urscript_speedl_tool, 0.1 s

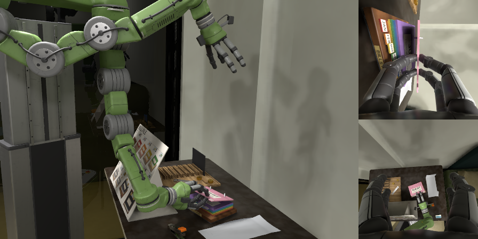R 165 15 1058, 51 83 21, 31 5 -95, 126, tips 18 -74 147, 18 74 147, -18 74 147, -18 -74 147. L 99 499 1066, 77 22 60, 18 -97 13, 0, tips 18 6 146, 18 -7 146, -18 -7 146, -18 6 146. Base. Camera 578, 0 20 98, 100 -2 0

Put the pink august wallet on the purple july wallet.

speedl(in_tool([-0.001, -0.003, -0.001, 0.00, 0.00, 0.00]), a=5) # right
rq_move(0) # right
set_thumb([0.000, 0.000, 0.000]) # right
set_index([0.000, 0.000, 0.000]) # right
set_middle([0.000, 0.000, 0.000]) # right
set_ring([0.000, 0.000, 0.000]) # right
speedl(in_tool([0.005, -0.006, 0.012, 0.15, 0.00, 0.00]), a=5) # left
rq_move(255) # left
set_thumb([0.000, 0.071, 0.030]) # left
set_index([0.000, -0.111, 0.041]) # left
set_middle([0.000, -0.111, 0.041]) # left
set_ring([0.000, 0.111, 0.041]) # left
set_base([0.000, 0.000, 0.00])
